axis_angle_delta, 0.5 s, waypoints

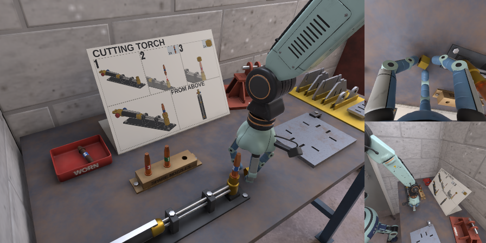R 360 103 27, 0 0 -100, -2 100 0, 32, tips 0 -25 147, 21 12 146, -21 12 146. Base. Camera -10 422 497, 77 -28 -58, -32 -95 2

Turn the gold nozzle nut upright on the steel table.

position: 0.0 0.0 -0.2; gripper: 2.8; thumb: 0.0 0.0 0.0; index: -0.3 -0.2 0.1; middle: 0.3 -0.2 0.1
